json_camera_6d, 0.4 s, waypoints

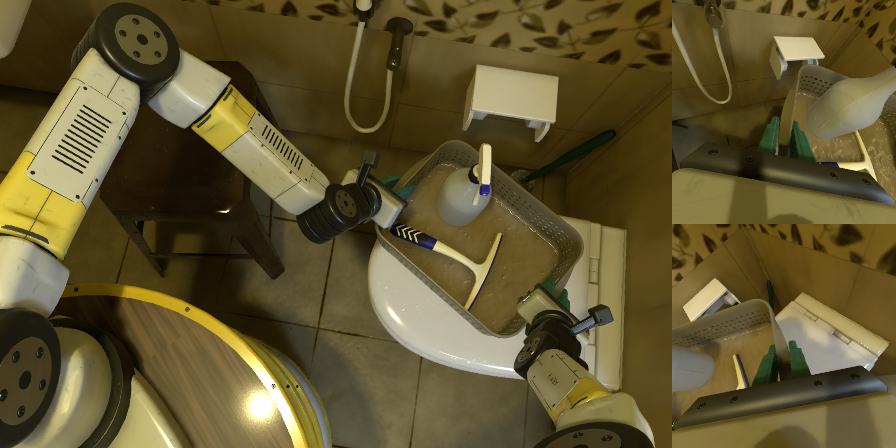R 394 119 1007, 37 -31 88, 72 69 -6, 19. L 126 -73 1063, 53 -22 82, 73 60 -31, 19. Camera 1215, 0 -28 -96
{"right": {"position": [0.394, 0.119, 1.007], "rotation": [0.584, -0.659, -0.473, 0.725, 0.687, -0.061], "gripper": 0.019}, "left": {"position": [0.126, -0.073, 1.063], "rotation": [0.427, -0.766, -0.481, 0.735, 0.604, -0.309], "gripper": 0.019}}

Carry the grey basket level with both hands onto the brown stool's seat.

{"right": {"position": [0.280, 0.030, 1.021], "rotation": [0.462, -0.770, -0.440, 0.860, 0.510, 0.012], "gripper": 0.000}, "left": {"position": [-0.023, -0.095, 1.058], "rotation": [0.272, -0.845, -0.460, 0.864, 0.425, -0.269], "gripper": 0.000}}
